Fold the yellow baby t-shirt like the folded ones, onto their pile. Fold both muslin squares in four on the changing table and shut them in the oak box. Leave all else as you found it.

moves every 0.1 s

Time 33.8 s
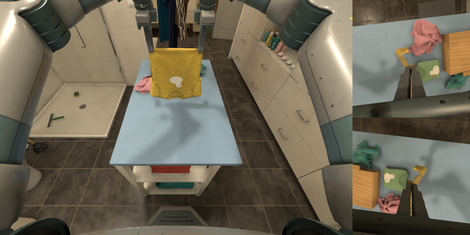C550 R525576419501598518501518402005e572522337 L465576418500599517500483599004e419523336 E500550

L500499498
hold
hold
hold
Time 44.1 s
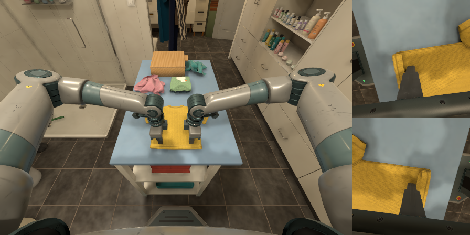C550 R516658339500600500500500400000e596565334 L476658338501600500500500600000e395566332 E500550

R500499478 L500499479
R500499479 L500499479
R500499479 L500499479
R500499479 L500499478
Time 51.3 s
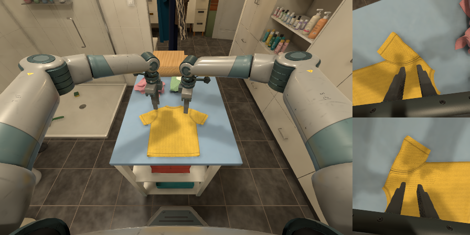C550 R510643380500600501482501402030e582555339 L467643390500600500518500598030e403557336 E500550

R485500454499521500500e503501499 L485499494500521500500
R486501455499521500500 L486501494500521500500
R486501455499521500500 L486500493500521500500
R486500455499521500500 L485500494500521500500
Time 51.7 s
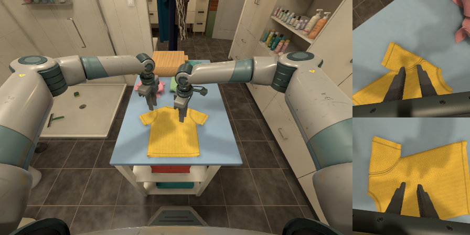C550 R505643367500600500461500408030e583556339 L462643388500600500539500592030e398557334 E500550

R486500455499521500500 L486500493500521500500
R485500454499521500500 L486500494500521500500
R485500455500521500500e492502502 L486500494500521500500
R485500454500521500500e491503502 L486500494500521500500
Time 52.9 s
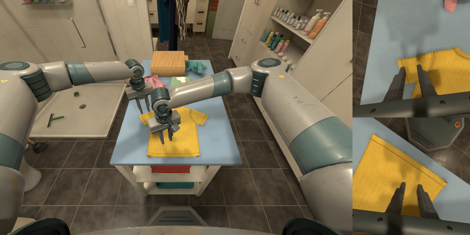C550 R484648335501600499409501458030e565562341 L451647384501600500590500543030e388559329 E500550

R471507489501519501500 L495508495500520501500
R471508489500520500500 L494508496500520500500
R471508489500520500500 L494507496500519500500
R470508489500520500500e469510498 L494507496500519500500
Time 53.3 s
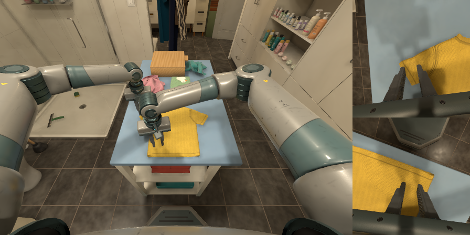C550 R473651331501600500402501482030e555567341 L448651382500600500598500518030e386560328 E500550

R472508490501518500500 L495508496501518500500e498502499
R481513493501513501500 L497513496500513500500
R491518496 L499517498500507500500
R498517498500502501500 L501516499
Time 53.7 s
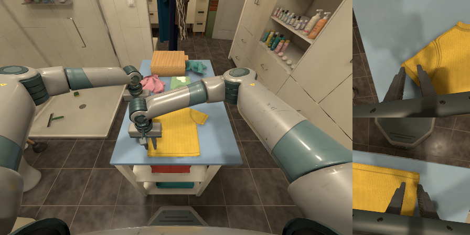C550 R466654329501600500400501499030e548570340 L447654382500600500600500501030e386561328 E500550

R501512499 L502512499
R501507499 L502507499
R501505499 L501505499
R501503499500500500497 L500503499501500500497
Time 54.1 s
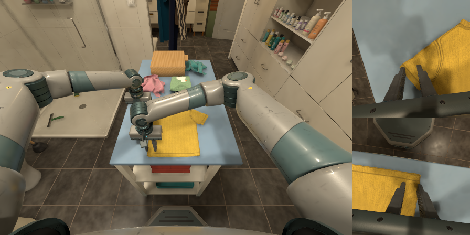C550 R465658329500600500400500500030e547572340 L447658382500600500600500500030e387563328 E500550

L500501499501500500508
L500501499500500500500
hold
hold
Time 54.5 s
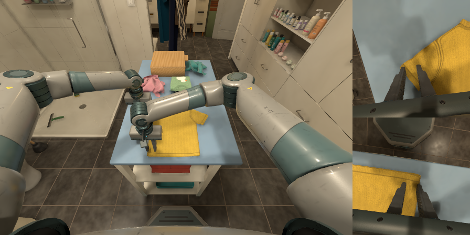C550 R465658329500600500400500500027e547572340 L447658382500600500600500500028e386564328 E500550

hold
hold
R502501499500500500497 L502500499500500500496
R503501499500500500492 L503500499500500500490
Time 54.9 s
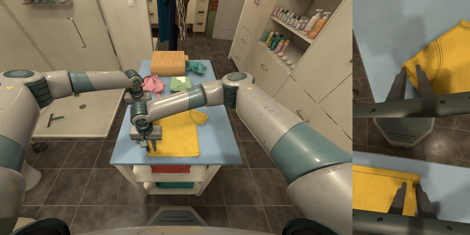C550 R465658329500600500400500500020e547572340 L447658382500600500600500500018e386564328 E500550

L503500499500500500496
R504501499500500500497 L504501499500500500497
R505501499
R505501499500500500497 L504500499500500500497
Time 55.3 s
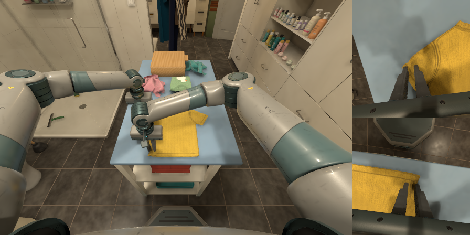C550 R466658329500600500400500500016e548572340 L448658382500600500600500500015e387564329 E500550

R505501499 L504500499
R505501499500500500493 L504500499500500500494
R506501499500500500493 L505501499500500500494
R506501499 L505501499
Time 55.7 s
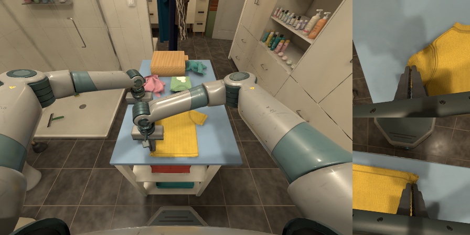C550 R467658329500600500400500500005e549572340 L449658382500600500600500500004e388564329 E500550

L505501499
hold
hold
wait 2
R502496499 L502487499
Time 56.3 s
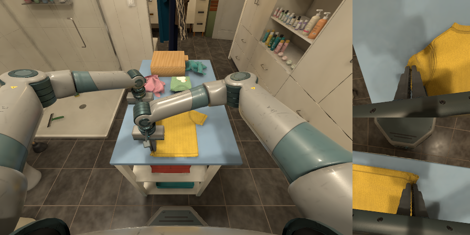C550 R468658329500600500400500500005e550572340 L450658382500600500600500500004e389564329 E500550

R502492499 L504474499
R503488499 L508463499
R503487499500500501500 L512461498e506478505
R505487498500500504500 L517464498500500503500e514479508
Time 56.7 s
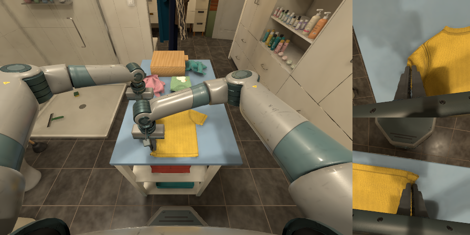C550 R469656329500600500400500500004e551571340 L452649382501600500600499500004e388559329 E500550

R507489499500500508500 L521466499500500506500e525479513
R509489499500500511500 L526469499500500508500
R510490499500500513500e541501499 L530472499500500509500
R511490499500500513500e542502497 L533475499500500508500
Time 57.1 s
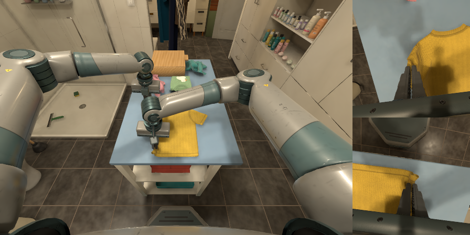C550 R470652329492600500400492500004e561570341 L458639382494600500600506500004e397551333 E500550

R511492498500500513500 L535479498500500508500
R511494498500500513500 L536484498500500508500
R512495499500500513500 L538489498500500509500
R512496500500500512500 L538494499500500509500
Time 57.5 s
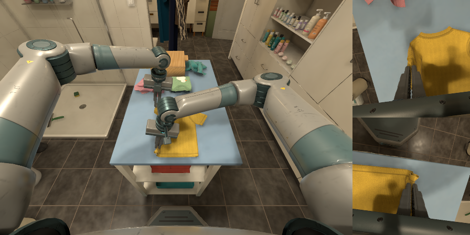C550 R474650329474597500403474500004e575573339 L471633382483599500599517500004e411548338 E500550

R512499499500500512500 L538500499501500509500
R511500499500500512500 L536505499501500508500
R509502499500500513500 L534510499501500508500
R508504499500500513500 L531515499500500508500
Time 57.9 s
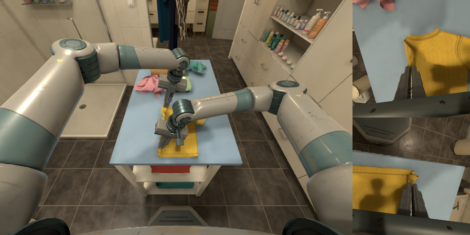C550 R477650329463593500407463500004e588578334 L482633382475597500597525500004e429549341 E500550

R506505499500500513500 L529519498500500508500e552514500
R505507499500500512500 L524524498501500508500
R503507499500500512500 L520526499501500508500
R501508499500500512500 L515530499501500508500
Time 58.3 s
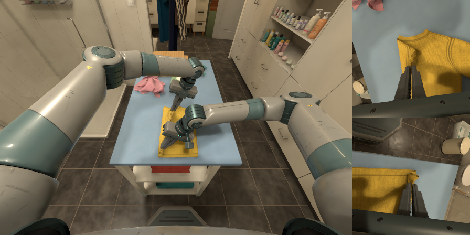C550 R479652329449586500414449500004e598584328 L491641382465594500594535500004e445554341 E500550

R498508499500500512500 L510531499500500507500
R497506499500500509500 L505532499500500505500
R496504499 L501530499
R496502499 L499521499
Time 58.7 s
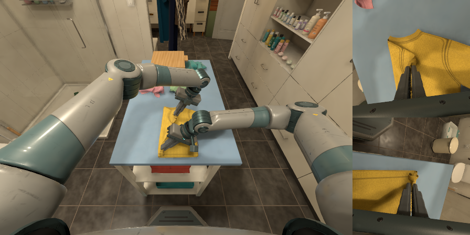C550 R479655329439579499421439500004e604590323 L495653382458591499591542500004e455563339 E500550

R496501499
L499502499501501500500
hold
hold
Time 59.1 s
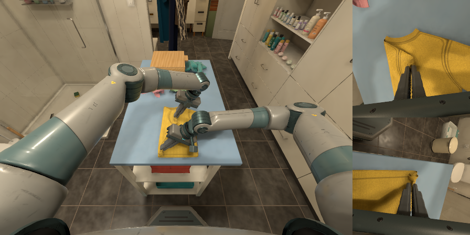C550 R479655329438579499421438500004e604590323 L495656382458591500591542500004e456565339 E500550

hold
hold
L495499499
L492498499
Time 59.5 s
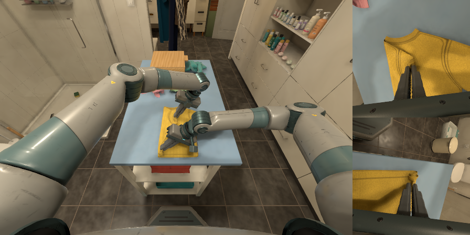C550 R479655329438579499421438500004e603590323 L495656382457591500591543500004e455565339 E500550

L489498499
L489498499
L489498498e494497502
L490498498
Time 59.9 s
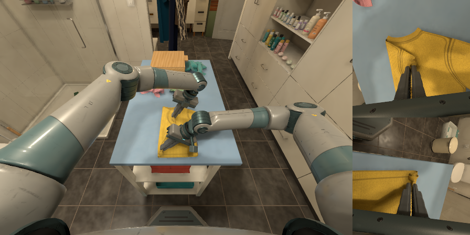C550 R479655329439579499421439500004e603590323 L491655382458591500591542500004e452564340 E500550

hold
hold
L498499499
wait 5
L498499499
hold
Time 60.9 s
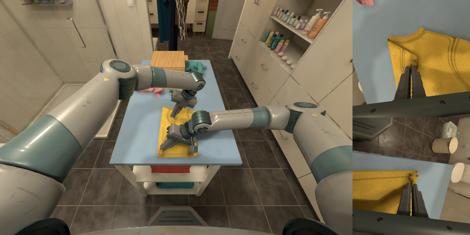C550 R479655329439579499421439500004e603590324 L490655382458591500591542500004e450563340 E500550

hold
hold
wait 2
L504499499
L509499498
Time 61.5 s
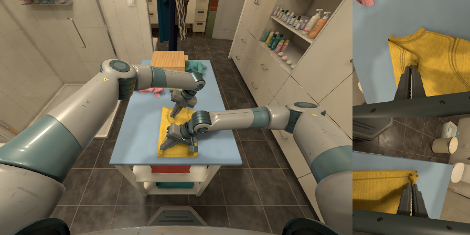C550 R479655329439579499421439500004e603590324 L490655382458591500591542500004e450563340 E500550

L513499498
L514499498
L513499499
L513499499
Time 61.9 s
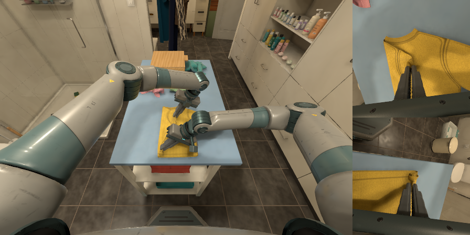C550 R479655329439579499421439500004e603590324 L494655382457591500591543500004e455564339 E500550

L508499499
hold
hold
hold
hold
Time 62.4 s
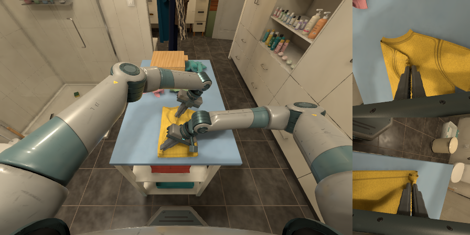C550 R479655329439579499421439500004e603590324 L497655382458591500591542500004e458565339 E500550

L499499499
R499499499500500500508 L499499499500500500508
R499498499
R500497499500500500512 L500498499500500500520
R500496499
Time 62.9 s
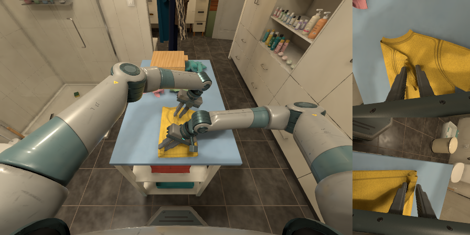C550 R478655329438579499421438500024e603590324 L497655382457590500590543500024e458565339 E500550

R501496499 L501497499
R503496499501500497500 L503497499500500498500
R508497499501500493504 L508497499500500496504
R512497498500500490500e494482510 L512496498500500494500
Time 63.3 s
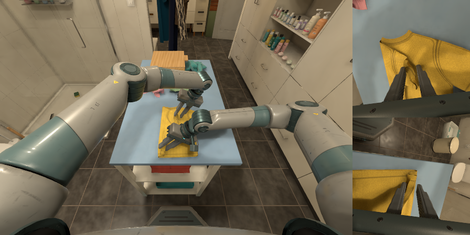C550 R479654329439580500420439500028e603588324 L498654382458591500591542500028e458564339 E500550

R514497498500500489500 L515496498500500493500
R516494498500500486500 L515492498500500491500
R518489499500500482500 L514488499500500488500
R519484500500500479500 L513483499500500486500
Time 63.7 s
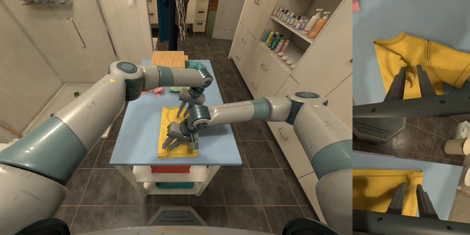C550 R485652329453589500411453500028e600581328 L504652382468595500595532500028e455563339 E500550

R519481499500500478500 L512481499500499485500e476488505
R519481499500500477500 L512479499500499485500
R520480499500500477500 L513479499500500485500
R520480499500500477500 L514479498500500485500
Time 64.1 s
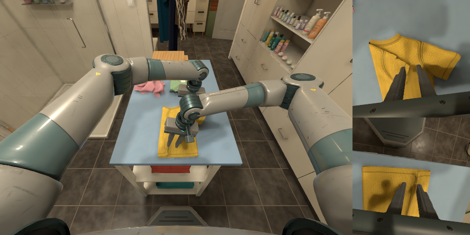C550 R492646329478597500403478500028e591568335 L509646382485599500599515500028e447559341 E500550

R520480499500500477500e466463515 L514479499500500485500
R516483499500500482500e472469511 L510482499500500488500
Re483480506 L506489499
L502496498500500497500
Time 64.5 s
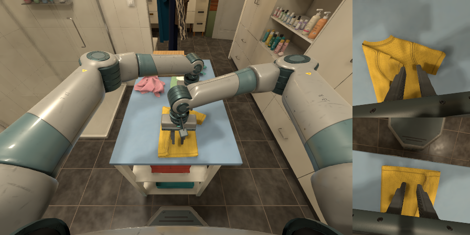C550 R498640329499600500400499500028e582557339 L513640382499600500600501500028e440557341 E500550

L501498499
R501500499
hold
R508503499 L508504499
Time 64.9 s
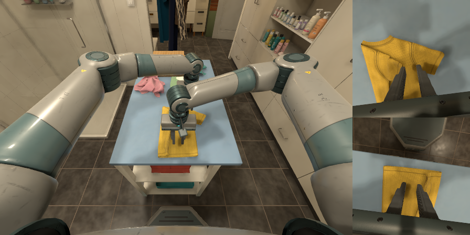C550 R498640329500600500400500500028e581557339 L513640382500600500600500500028e439557341 E500550

R520510499 L522511498
R532517499 L536517498
R539520498 L543520498
R540521499 L544521498
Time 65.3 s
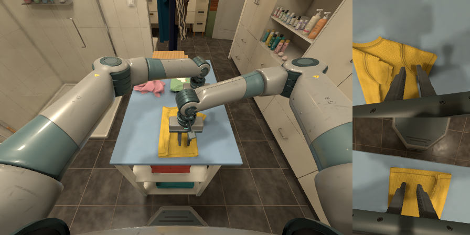C550 R506644329500600500400500500028e590560337 L521644382500600500600500500028e450561340 E500550

R539521498 L543520499e551516487
R531523499500500499500 L533523499e544517487
R519527499 L520526499e531518489
R508525498 L507525498e518517493
